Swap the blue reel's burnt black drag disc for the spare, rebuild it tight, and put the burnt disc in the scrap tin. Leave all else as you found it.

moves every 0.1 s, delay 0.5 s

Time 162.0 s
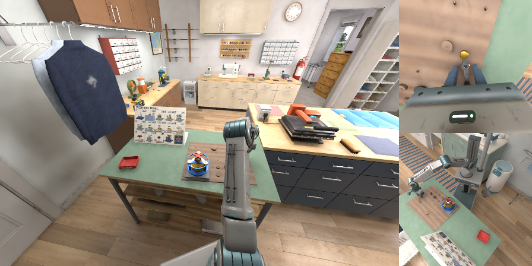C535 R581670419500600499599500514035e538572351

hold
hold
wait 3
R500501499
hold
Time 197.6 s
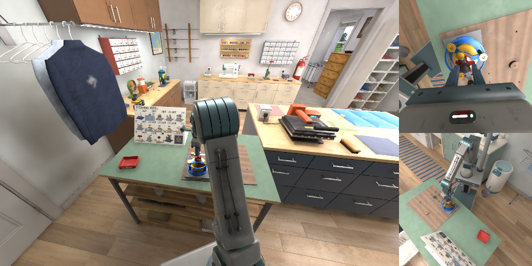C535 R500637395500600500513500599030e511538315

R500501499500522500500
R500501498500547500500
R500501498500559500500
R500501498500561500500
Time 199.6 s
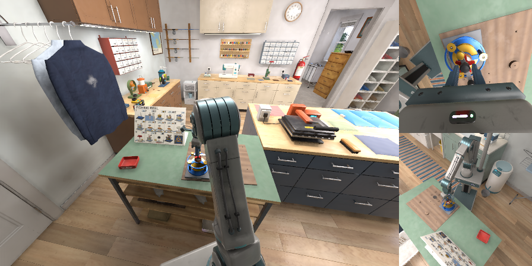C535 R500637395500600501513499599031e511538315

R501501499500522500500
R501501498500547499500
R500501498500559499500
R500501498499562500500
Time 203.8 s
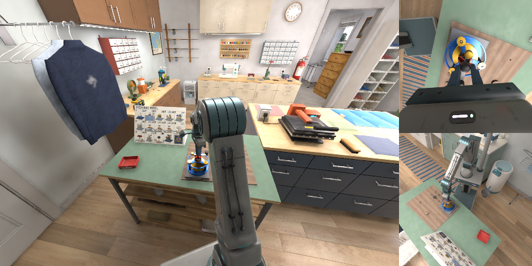C535 R501637395500600501478499598024e513537315

R500501500499511501514
R500501501500478501506
R501501501500453501500e504505512
R502500500500441500500
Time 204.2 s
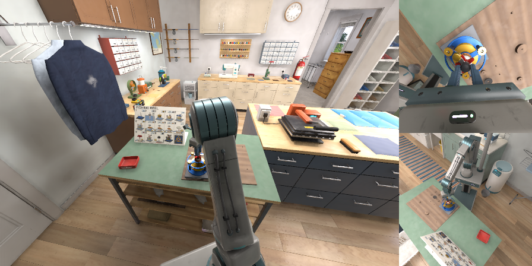C535 R501637395500600501561499579024e509538314

R501500499500438500500
R501500499501438500500
R502500499501438500500
R501500499500439500500
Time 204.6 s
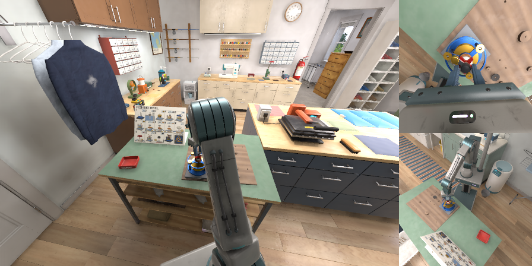C535 R500638395500600501562499579030e508538314

R501500499500443500500
R501501499500462501500
R501501499500488501470
R500501499500522500500
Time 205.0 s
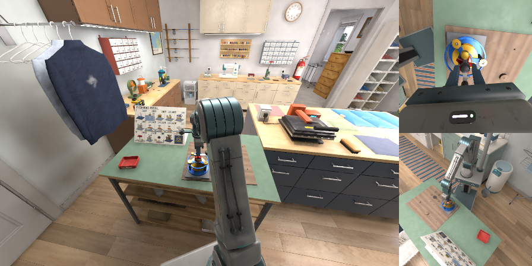C535 R501638395500600501480499598030e512538315

R500501499500547500500
R501501498500560500500
R500501498499562500500e481507506
R500501499499562500500
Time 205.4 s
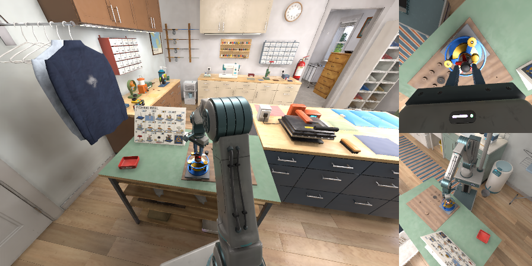C535 R501638395500600500424500565030e517538316

R500501499499562499500
R500501499499562500500
R500501499499558500500
R500501500500537500500
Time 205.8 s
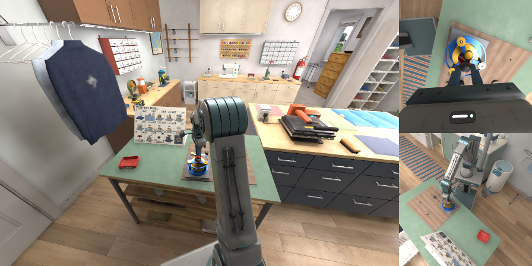C535 R501638395500600501479499598024e514537315

R500501500500515500500
hold
hold
R501501499500500500500
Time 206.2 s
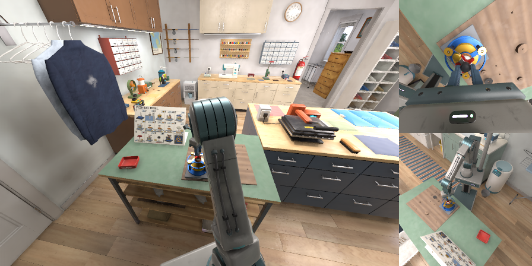C535 R501638395500600501561499579024e508538314

hold
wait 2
R500501500500475501515
R500501501500451501506
R501501501501439500500
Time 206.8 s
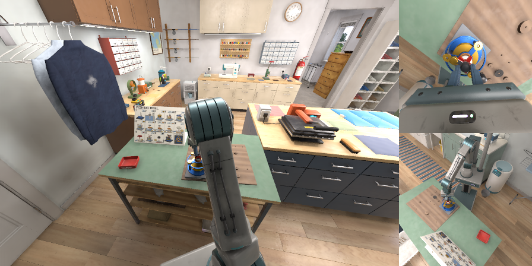C535 R501638394501600500578499563024e506538314

R502500500501439500500
R501500498501438500500
R501500499500438500500
R501500499500439500500
R502500500500443500500
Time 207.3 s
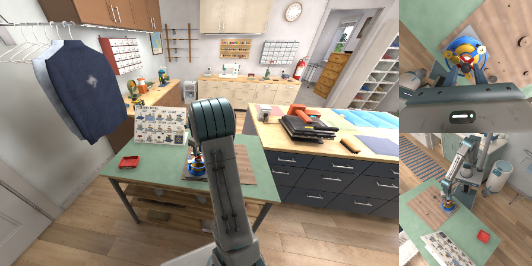C535 R500638395500600500554500584029e509538314

R502500499500463501500
R501501499500489501470e497506509
R500501499500522500500
R499501498500546500500
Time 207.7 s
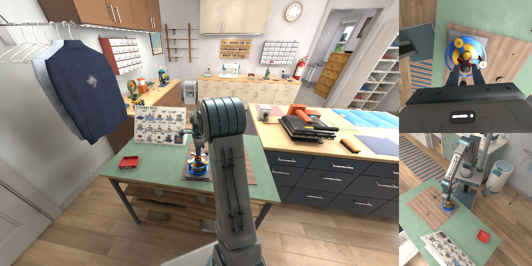C535 R500638395500600501480499598030e514537315

R500501498500559500500
R500501498499562500500
R499501498499563500500
R499501499499563500500
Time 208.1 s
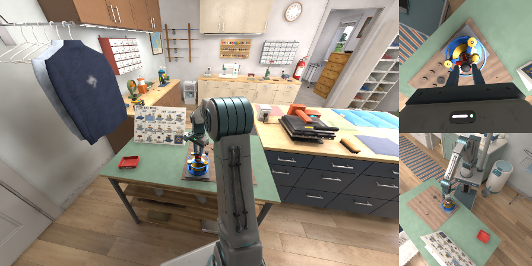C535 R501638395500600500426500567025e517538316

R499501499499563500500
R499501500499559500500
R499501500500538500500
R499501501500512501515
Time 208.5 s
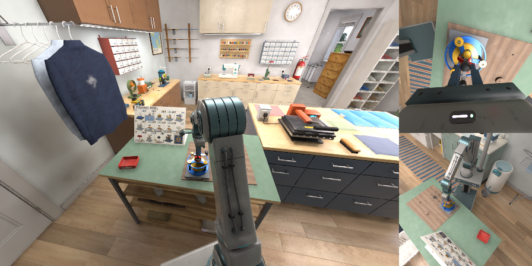C535 R501637395500600501478499598023e513537315

R500501501500479501507e497506510
R501501500501454500500
R502500499501441500500
R502500499501439500500
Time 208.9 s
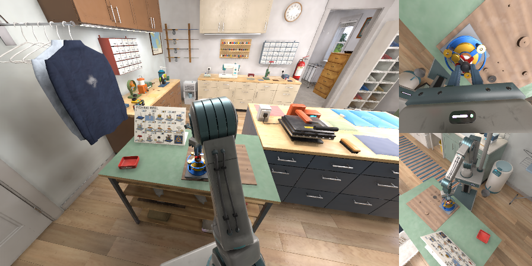C535 R501637394500600500568500573023e508538314

R502500500500439500500
R501500499500438500500
R501500499500438501500
R501500499501442501500
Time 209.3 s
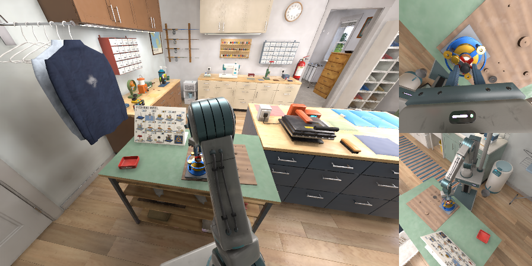C535 R500638395500600500554500584030e508538314

R501501500501463500500
R501501499500489500470
R500501498500521500500
R501501498500546500500
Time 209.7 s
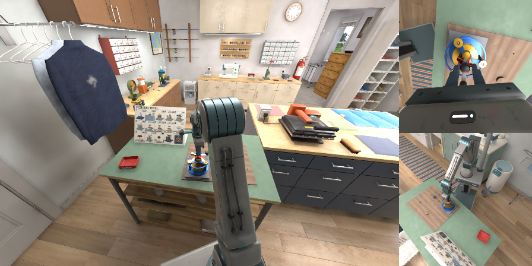C535 R501638395500600500471500596030e514538315

R500501498500560500500
R500501499500562500500e481506506
R500501499499562500500
R500501499499562500500
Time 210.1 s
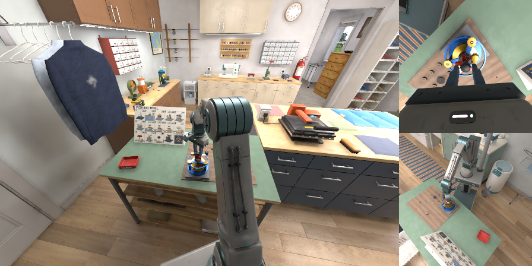C535 R501638395500600500426500567023e517538316

R500501499499562500500
R500501499499558500500
R500501500500537500500
R500501500500515501500
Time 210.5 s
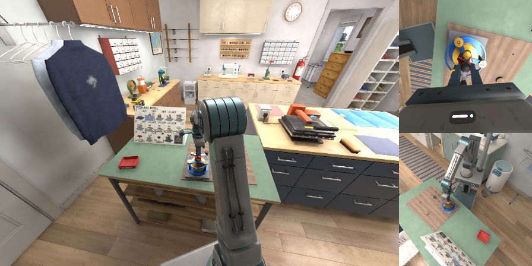C535 R501638395500600501490499600022e513537315

hold
hold
R500501500500476500514
R500501501500451501508
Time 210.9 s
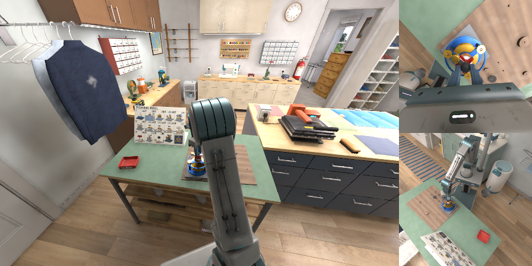C535 R501638395500600500562499579022e507538314

R501501501501438501500
R502500500501438501500
R501499498501438500500e507505510
R501500499500438500500
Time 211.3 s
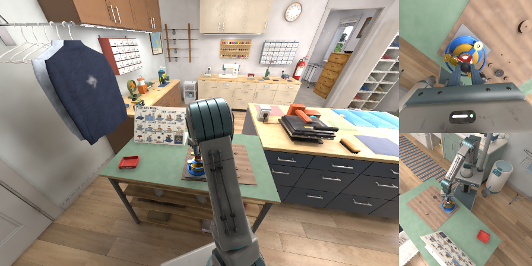C535 R501638394500600500578500562022e507538314

R501500499500438500500
R502500500501442501500
R502500499501463501500
R501501499500489500470
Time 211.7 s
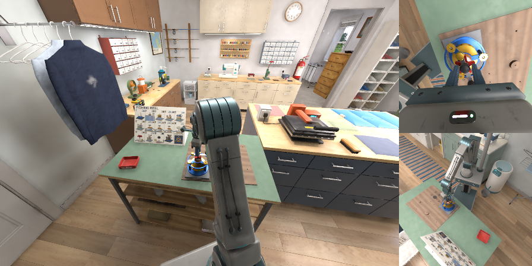C535 R500638395500600500525500597030e512538315

R500501499500521500500
R501501498500546500500
R500501498500560500500
R500501498499562500500
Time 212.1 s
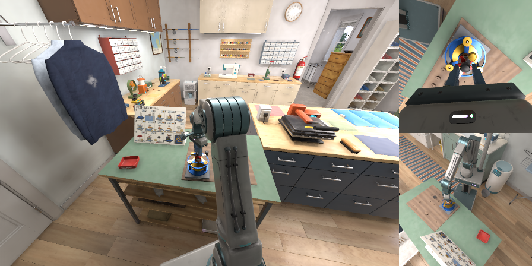C535 R500638395500600500442500581030e516538316

R500501499499562500500
R500502499499562500500e480508507
R500502499499562500500
R500502499499558500500
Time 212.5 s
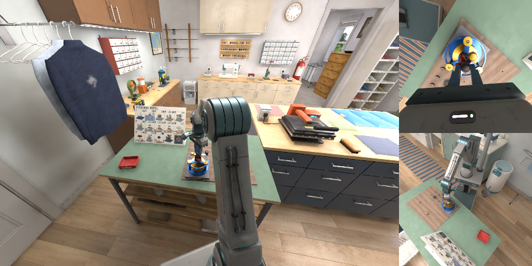C535 R501638395500600501440500580023e515537316

R500502500499538500500
R500502500499511500515
R500502501500478500508
R501501501500454501500
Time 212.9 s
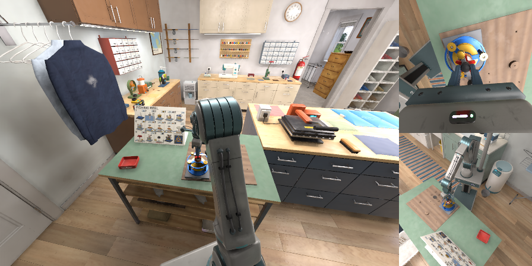C535 R501638395500600501523499597023e510538314

R503499500500441501500
R502499499500438500500
R501500498501438500500
R501500499501438500500
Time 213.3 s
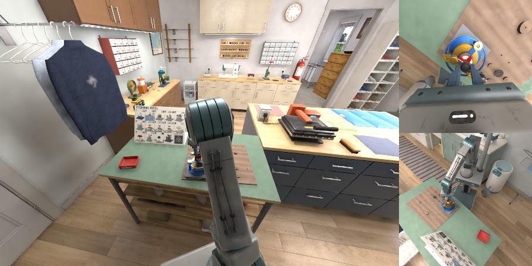C535 R501638395500600501577499564037e507538314

R502500499500438500500
R501500499500442500500e506506512
R501501499500463501500
R501501499500489501469
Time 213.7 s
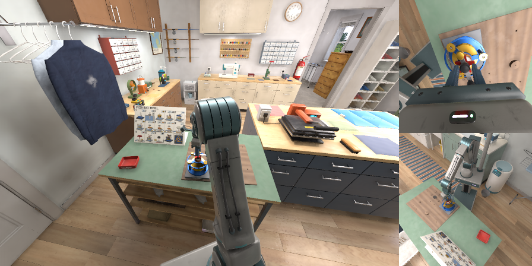C535 R500638395500600500514500599031e511538315

R501501499500522500500
R500501498500546500500
R500501498500559500500
R500501498499562500500
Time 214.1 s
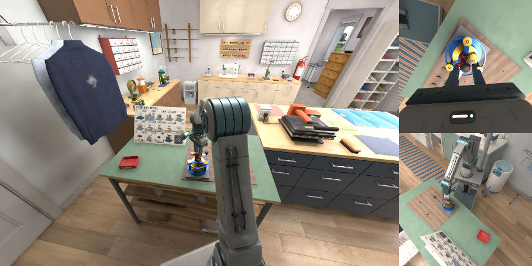C535 R501638395500600500434500575031e516538316

R500501499499562500500
R500501499499562500500
R500501499499562500500
R500501499499558500500e480508508
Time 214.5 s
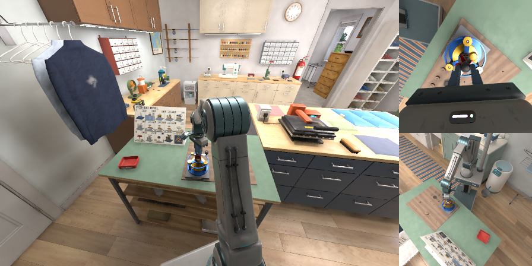C535 R501638395500600500441500580023e515537316

R500501500499538500500
hold
hold
hold
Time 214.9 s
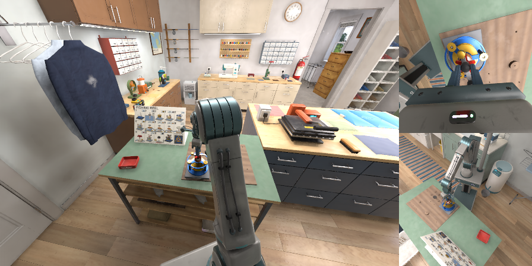C535 R501638395500600501533499594023e511537314

R500501500500477501514
R500501501500455501507
R501501501500443501500
R502500500500442500500
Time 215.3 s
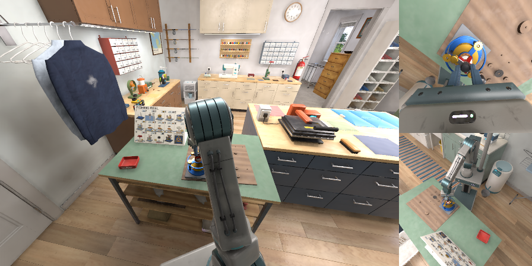C535 R501638395501600501578499563023e506538314

R502500498501442500500
R501500498501443500500
R501500499500443500500
R501500500500447500500
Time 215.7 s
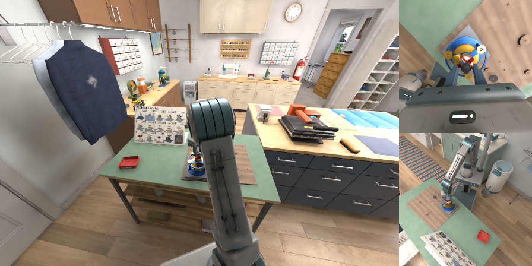C535 R500638395500600501564499577035e508538315

R501501499500465500500
R501501499500486501470
hold
hold
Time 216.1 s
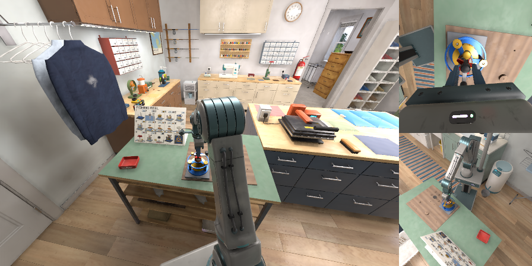C535 R501638395500600501489499599030e514538315

hold
R501500499501502500500
R501501499501514500500
R501501499500526500500
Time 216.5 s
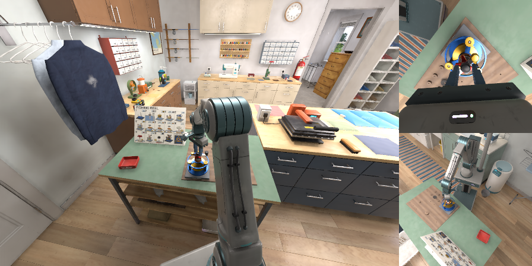C535 R501638395500600500433500575024e517538316

R501501499500533500500
R501501499500534500500e487506507
R501501499500535500500
R501501499500534500500
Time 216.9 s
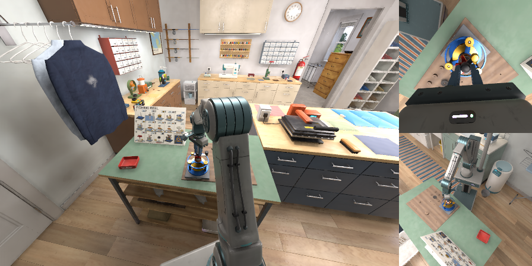C535 R501638395500600500435500576023e517538316

R501501499500534500500
R501501499500535500500
R500501499500535500500
R500501499499535500500
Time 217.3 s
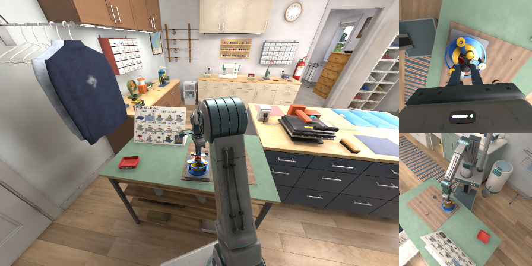C535 R501638395500600500475500597023e514538316

R500501499499534500500
R501501499500532500500
R501501499500521500500
R501501499500510500500
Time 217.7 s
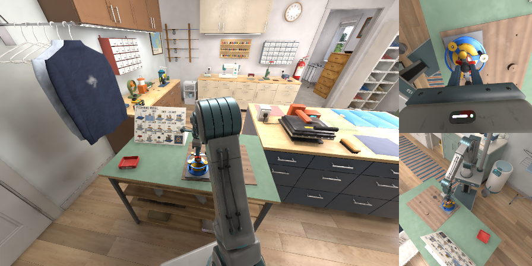C535 R501638395500600501523499597023e511538315

hold
hold
R501501499500500500515
R501501499500500500508
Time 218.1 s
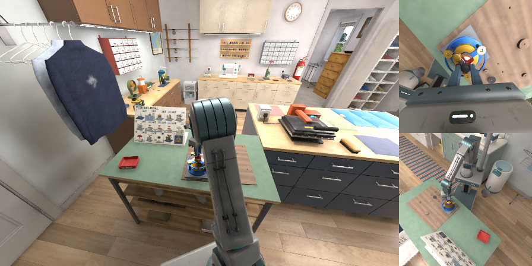C535 R500638395500600500560500580022e508538314

R501500499
R501493499
R502486499
R510480499
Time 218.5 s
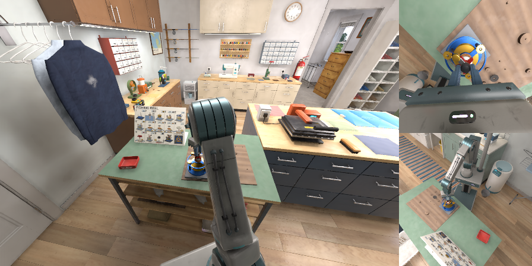C535 R500638395500600500566500575025e508538314

R521478500500501500500
R537482501500503500500
R551490501500504500522
R559502501500504500500
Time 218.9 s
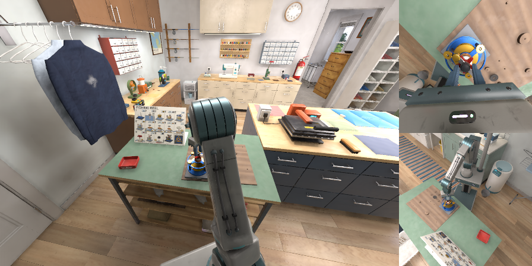C535 R501636395500600500566500575030e508538314

R559510502500504500500
R556520502500504500500e509512523
R552529502500504500500
R544539501500504500500
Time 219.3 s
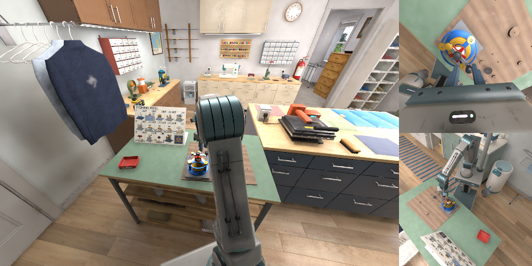C535 R508629395500600500567500574030e512536311

R536546500501504500500
R525549500501504500500
R516547499500503500500
R508536500500502500500
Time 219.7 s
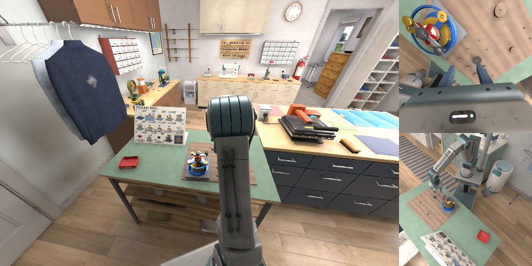C535 R531632396500600500572500570052e518536314

R503523499
R501511499501501500500
hold
hold
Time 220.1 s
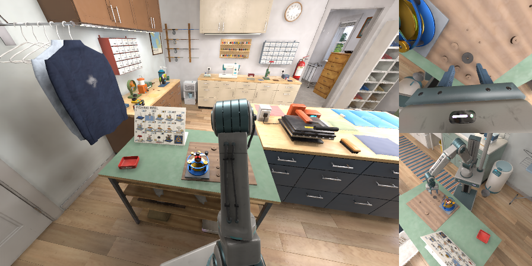C535 R547652396500600500576500565052e522542324

hold
R501507499
R501514498
R501520498
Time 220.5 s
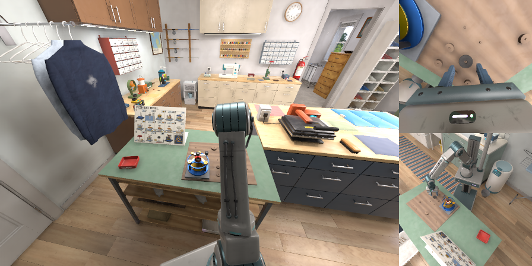C535 R548660396500600500577500564052e524546329

R501520499
R500517499
R500511499
R501505499
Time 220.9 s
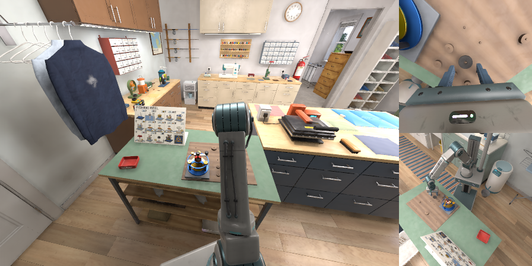C535 R548662396500600500577500564052e524547330

hold
hold
R500500499500500500483
hold
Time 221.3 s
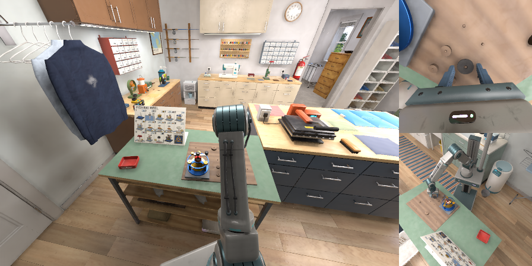C535 R548668396500600500577500564052e525550333

hold
R501501499
hold
hold
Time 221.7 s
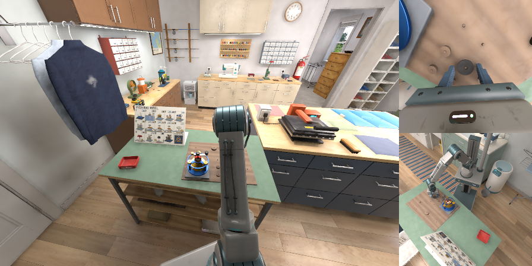C535 R548669396500600500577500564050e525550334

R501494499
R500486499
R498473499
R493464499501500501500
R484456500502499502500
R474453501502499503500e487486481
R465456502502499503500
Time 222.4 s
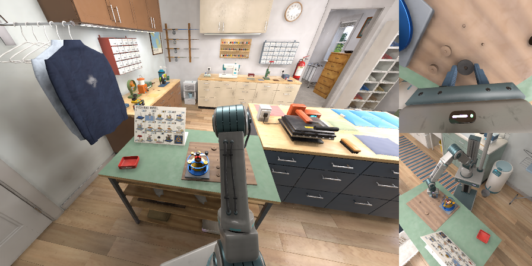C535 R548668396500600500577500564041e525550334

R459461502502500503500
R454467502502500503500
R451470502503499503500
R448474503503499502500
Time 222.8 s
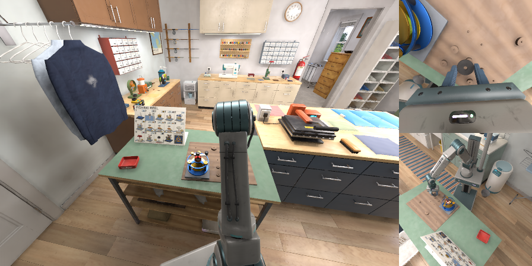C535 R543653396498600502576500565041e523544326

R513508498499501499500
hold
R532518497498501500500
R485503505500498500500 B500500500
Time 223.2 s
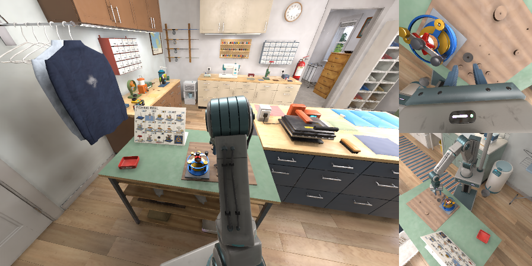C535 R526637398494600506576501565035e518538316

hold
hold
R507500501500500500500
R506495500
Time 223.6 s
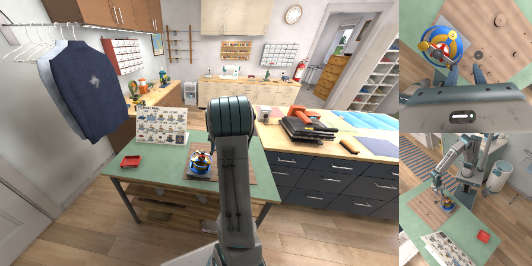C534 R527633401493599508577500564035e521537319

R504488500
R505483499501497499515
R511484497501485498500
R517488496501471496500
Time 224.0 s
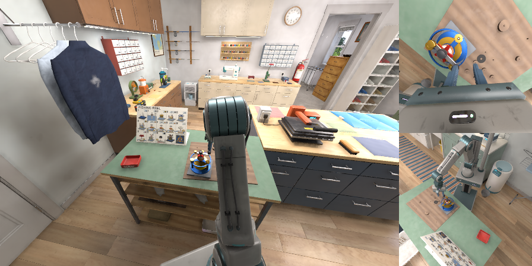C534 R523632403493600507576501565036e520538321

R521495499501461496500
R526503505501456496500
R528512510500453496500
R527517511500453496500
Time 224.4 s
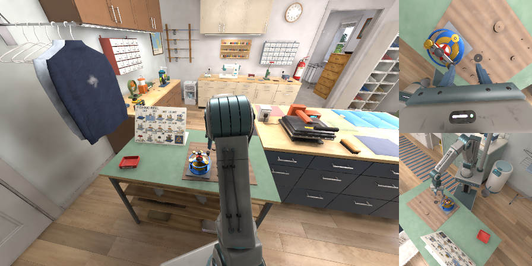C535 R523628400493600507574500568050e517536314

R522522511499453497500
R517524508499454497500
R510526504499454498500
R505525502500458498500e505515522
